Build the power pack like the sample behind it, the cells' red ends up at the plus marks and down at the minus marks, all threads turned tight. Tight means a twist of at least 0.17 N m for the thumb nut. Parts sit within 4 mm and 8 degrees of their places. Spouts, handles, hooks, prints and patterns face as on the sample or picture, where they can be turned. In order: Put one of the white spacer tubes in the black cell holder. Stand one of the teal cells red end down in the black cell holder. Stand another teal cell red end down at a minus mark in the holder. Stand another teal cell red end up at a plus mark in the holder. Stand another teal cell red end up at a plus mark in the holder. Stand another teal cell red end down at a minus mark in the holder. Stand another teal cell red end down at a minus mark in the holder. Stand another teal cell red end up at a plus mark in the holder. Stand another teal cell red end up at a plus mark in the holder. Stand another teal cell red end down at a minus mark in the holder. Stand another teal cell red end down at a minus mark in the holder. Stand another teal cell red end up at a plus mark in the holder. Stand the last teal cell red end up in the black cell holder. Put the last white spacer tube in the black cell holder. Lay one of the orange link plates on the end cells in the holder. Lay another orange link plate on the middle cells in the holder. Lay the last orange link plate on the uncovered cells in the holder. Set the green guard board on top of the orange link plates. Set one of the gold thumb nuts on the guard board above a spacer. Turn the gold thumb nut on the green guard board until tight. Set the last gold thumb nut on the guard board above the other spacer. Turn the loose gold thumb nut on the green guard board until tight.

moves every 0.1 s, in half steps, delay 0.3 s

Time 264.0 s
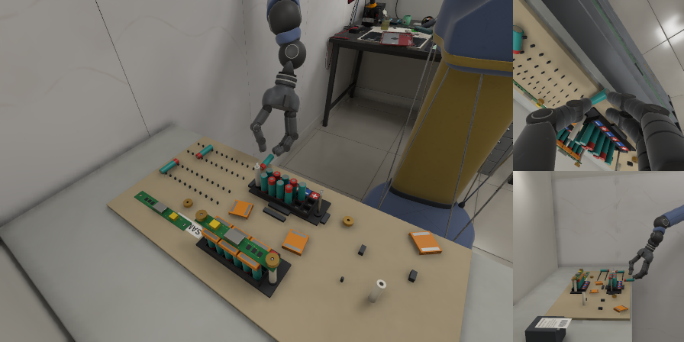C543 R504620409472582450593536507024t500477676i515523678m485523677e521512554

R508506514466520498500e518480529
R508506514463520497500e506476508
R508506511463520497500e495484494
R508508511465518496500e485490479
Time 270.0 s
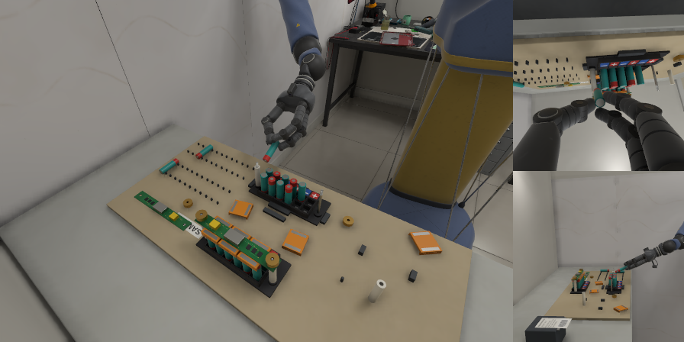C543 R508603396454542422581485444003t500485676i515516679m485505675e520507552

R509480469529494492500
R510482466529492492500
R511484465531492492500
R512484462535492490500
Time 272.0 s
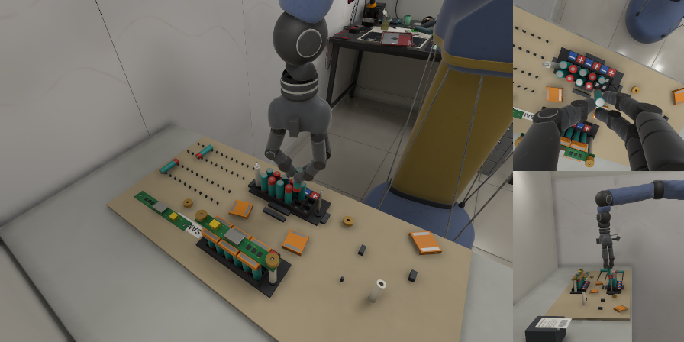C543 R516596355505600503596496471003t500485676i515516679m485504675e504493460

R503524500e503496488
R504508499e501502494
Re500502497
hold
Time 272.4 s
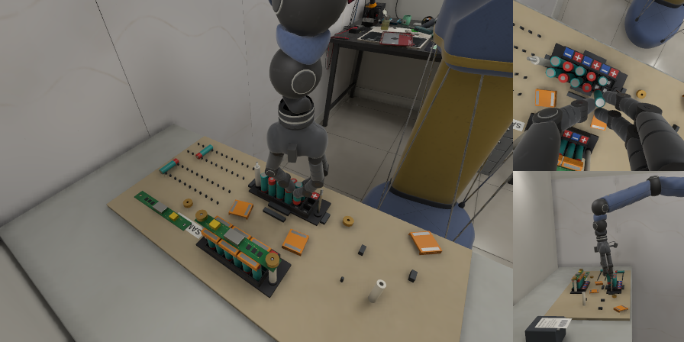C543 R516607354507600507596495472003t500485676i515516679m485504675e507487451

hold
hold
hold
hold
R502496503
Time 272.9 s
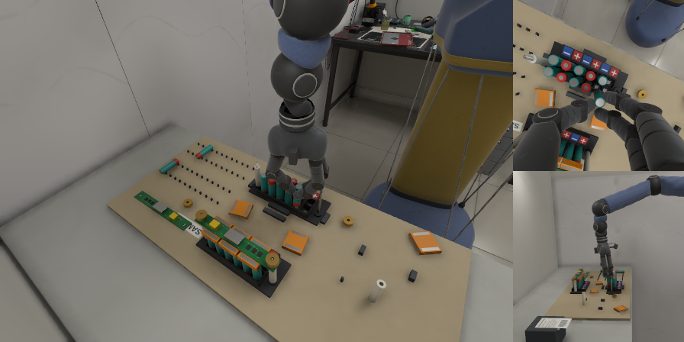C543 R516607354507600506596495472003t500485676i515516679m485504675e507487450

R501498509502500499500e500498500
R501498512502500496500e502494496
R503502508e502494493
R502506503e503496490
R503506500e503498488
R502508503
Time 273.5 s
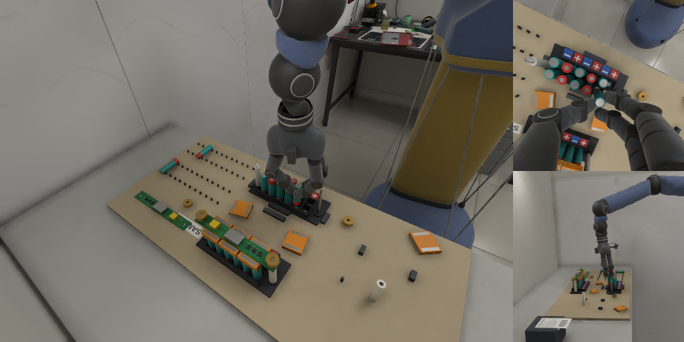C543 R516608355508599507596494472003t500485676i515516679m485504675e507486451

R502508503
R502508503
R503506500
R503506500
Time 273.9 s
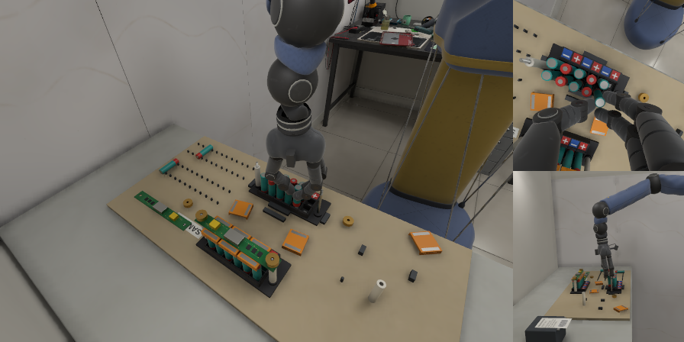C543 R516610355509599507596494472003t500485676i515516679m485504675e507484450

R503504500
hold
hold
Rt500506498i500486495
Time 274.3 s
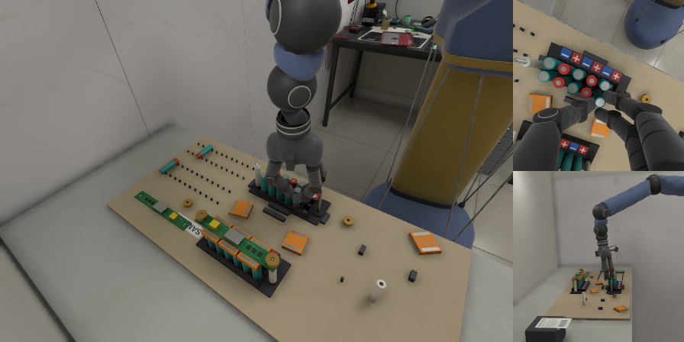C543 R516613356509599507596494472003t500485676i515516679m485504675e507486450

hold
hold
hold
hold
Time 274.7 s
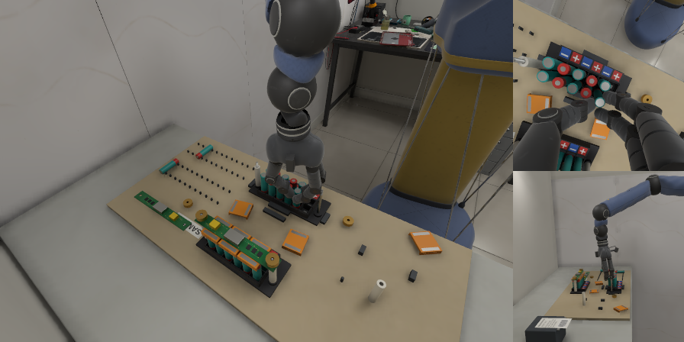C543 R516613356509599507596494472003t500484676i515516679m485504675e507486450

Ri500488495
Rt500503499i500494498
Rt500499500i500501500
Rt500498500i500502500m500502500
Rt500497500i500503500m500504500
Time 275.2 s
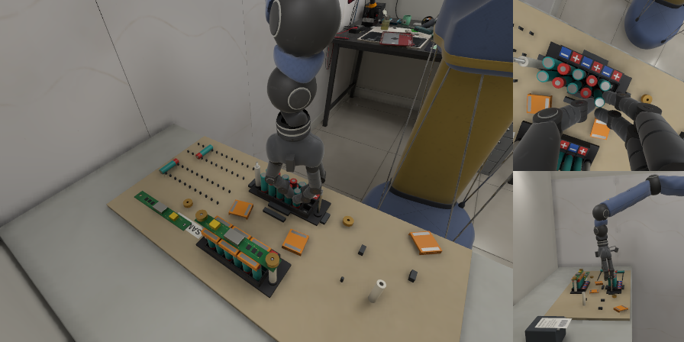C543 R516613356509599507596494472003t500484676i515516679m485504675e507486450

Rt500497499i500503499m500505500
Rt500497500i500503500
Ri500502500m500503500
hold
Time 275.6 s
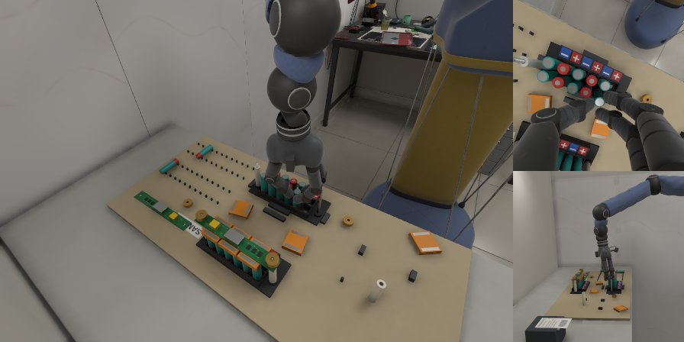C543 R516613356509599507596494472010t500481676i515519679m485507675e507486450

R503492500t500499500
R503486500
R503478500t500501500m500506501
R503470500i500499499m500507502
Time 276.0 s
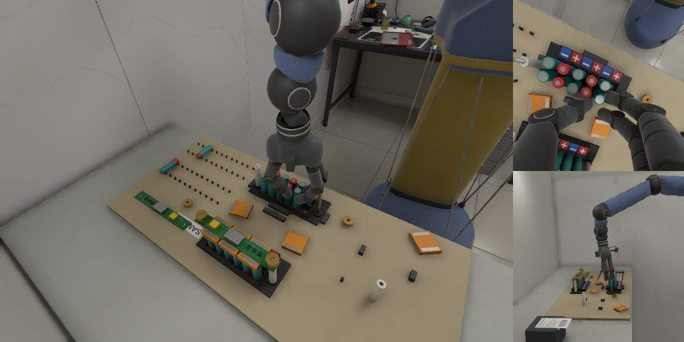C543 R516613356509599507596494472014t500479677i515521679m485509675e507486450

R503470500m500507502
R503476500
R503486500i500499500m500503501
hold
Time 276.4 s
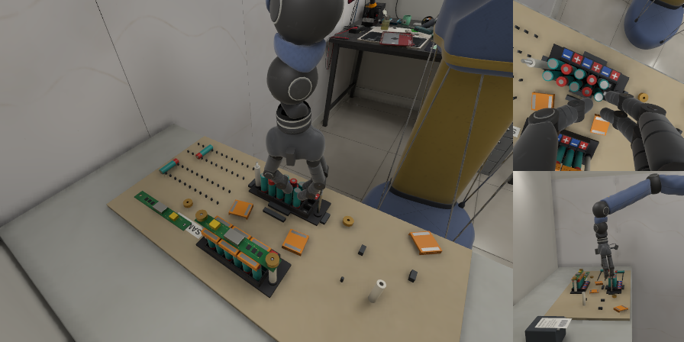C543 R516608355508599507596494472015t500479677i515520678m485515677e507485451

R503496500
hold
hold
hold
hold
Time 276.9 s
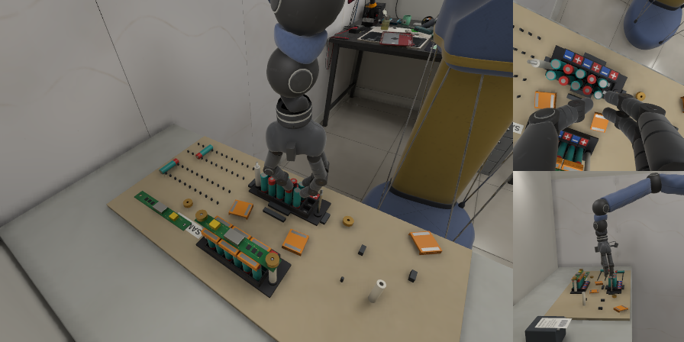C543 R516606355509599507596494472016t500480677i515519678m485518678e507483451

R501488502501502502500t500495500i500505500m500506500
R498480504501504502500t500486500i500513500m500514500
R491474511501512502500t500479500i500521500m500521500
R482474523501520502500t500476500i500524500m500524500e494496526
R469480532500528503500e493498535
R464488539501534504500m500510500
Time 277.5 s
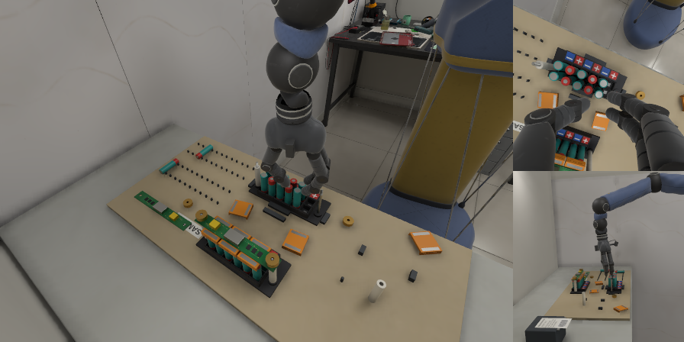C543 R515603356508599508595495468041t500467677i515530678m485531678e507482452

R461494541502538503500
R461494541502538503500
R461496541502538506500i500501500
R461496541502538506500
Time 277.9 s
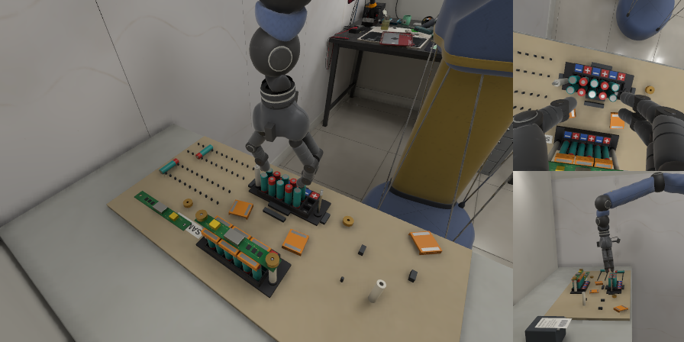C543 R509601363508600506586497449073t500451677i515547678m485547678e506482459

R461496541501538504500e495506538
R462496543501538504500
R462496543501538504500
R461498541501538504500
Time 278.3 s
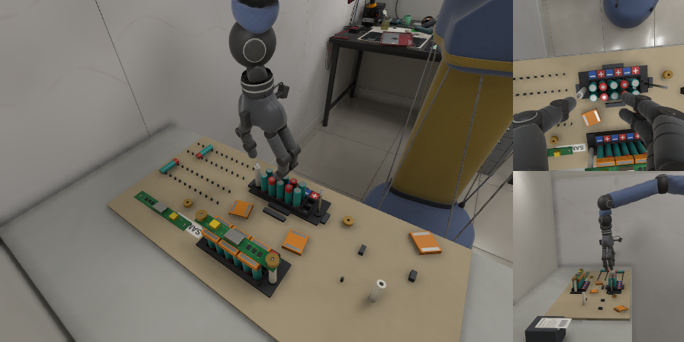C543 R499601372506600505568500426074t500451677i515548678m485548678e504484469

R461498541501538504500
R461500541501538504500
R461502541500536503500
R461506541500536503500e499512533
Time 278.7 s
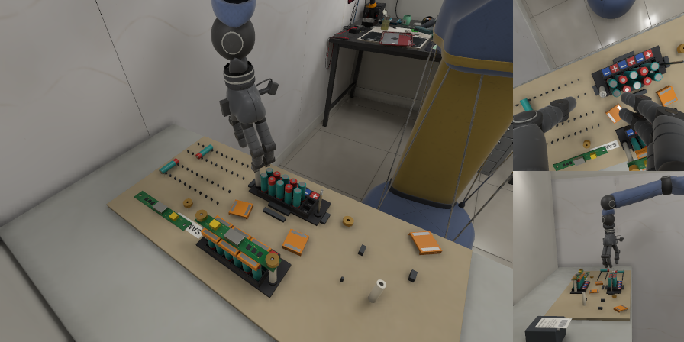C543 R490601381505600504543501410075t500451677i515548678m485548678e503486479

R459512542501538504500e500512530
R461516541501538504500e500516530
R462518543500538503500e500520530
R461518541500538503500e500518527
